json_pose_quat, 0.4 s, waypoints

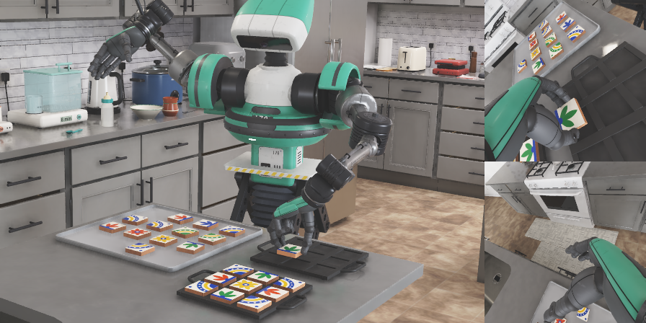R 415 -318 420, 77 23 -59, 4 -95 -31, 96, tips 15 -12 123, 21 106 124, 4 106 125, -13 107 122, -28 104 102. L 568 266 51, 0 -1 -100, 21 98 -1, 46, tips 15 -17 124, 24 -78 125, 6 -78 125, -11 -42 56, -22 -42 51. Base. Camera 2230 836 632, -90 -38 -21, -39 92 3
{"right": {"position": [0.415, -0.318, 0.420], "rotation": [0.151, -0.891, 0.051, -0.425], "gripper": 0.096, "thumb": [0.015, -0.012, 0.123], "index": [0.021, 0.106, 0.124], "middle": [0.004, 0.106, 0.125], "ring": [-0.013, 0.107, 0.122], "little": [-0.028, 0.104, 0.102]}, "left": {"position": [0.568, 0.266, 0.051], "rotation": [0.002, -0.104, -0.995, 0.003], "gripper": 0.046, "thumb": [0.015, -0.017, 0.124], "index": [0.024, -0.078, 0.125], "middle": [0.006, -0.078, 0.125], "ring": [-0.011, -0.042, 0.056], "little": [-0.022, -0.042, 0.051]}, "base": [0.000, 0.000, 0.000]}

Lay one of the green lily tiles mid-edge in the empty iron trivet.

{"right": {"rotation": [0.152, -0.891, 0.051, -0.425]}, "left": {"position": [0.567, 0.274, 0.043], "rotation": [0.002, -0.102, -0.995, 0.004], "gripper": 0.031, "thumb": [0.016, -0.028, 0.123], "index": [0.023, -0.073, 0.125], "middle": [0.006, -0.072, 0.124], "ring": [-0.011, -0.043, 0.056]}}
